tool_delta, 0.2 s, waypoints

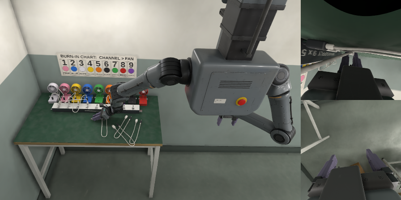R 588 1007 1022, 0 100 0, 100 0 7, 94. L -339 1114 1124, -84 54 1, -1 0 -100, 15. Base. Camera 1133, 4 63 77, 100 -7 0

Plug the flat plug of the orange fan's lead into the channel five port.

R500500500 L490499495496503497485
